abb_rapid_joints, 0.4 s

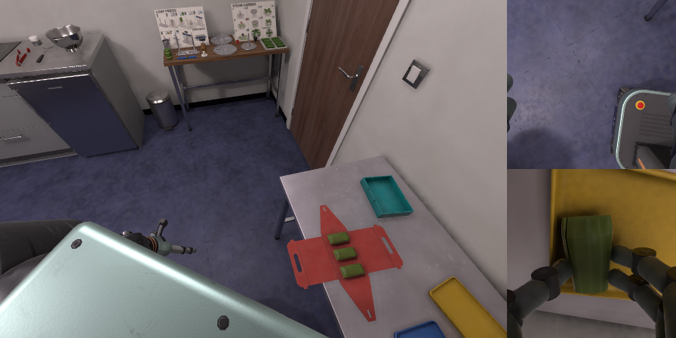R joints -8 52 50 68 -43 -99, 333 -703 828, 26 -14 -96, 49 87 0, 29, tips 0 -24 145, 12 22 147, -12 21 147. L joints -61 55 128 5 -45 145, 225 376 900, 37 6 -93, 8 -100 -3, 126, tips 0 75 146, 12 -74 147, -12 -74 146. Torso joints 870. Base. Camera 120 28 1624, 56 23 -79, 38 -92 0
T_ROB_R: MoveAbsJ [-8.0,52.2,49.7,67.8,-43.2,-98.9], vmax, fine, tool0;
T_ROB_R: g_MoveTo 29.0;
T_ROB_R: Set_thumb [0.0,-24.3,145.0];
T_ROB_R: Set_index [11.5,22.5,146.6];
T_ROB_R: Set_middle [-11.5,21.0,146.8];
T_ROB_L: MoveAbsJ [-61.4,55.2,127.8,4.9,-44.8,145.0], vmax, fine, tool0;
T_ROB_L: g_MoveTo 126.1;
T_ROB_L: Set_thumb [0.0,75.0,145.8];
T_ROB_L: Set_index [11.5,-73.7,146.9];
T_ROB_L: Set_middle [-11.5,-74.1,146.5];
Set_torso [870.1];
Set_base [0.0,0.0,0.0];

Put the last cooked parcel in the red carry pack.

T_ROB_R: MoveAbsJ [-10.7,54.0,53.3,68.2,-43.4,-95.4], vmax, fine, tool0;
T_ROB_R: g_MoveTo 14.2;
T_ROB_R: Set_thumb [0.0,-16.3,142.8];
T_ROB_R: Set_index [11.5,15.9,145.1];
T_ROB_R: Set_middle [-11.5,14.3,144.5];
T_ROB_L: MoveAbsJ [-61.4,55.2,127.8,4.8,-44.7,145.1], vmax, fine, tool0;
T_ROB_L: Set_thumb [0.0,75.1,145.8];
T_ROB_L: Set_index [11.5,-73.6,147.0];
T_ROB_L: Set_middle [-11.5,-73.7,146.9];
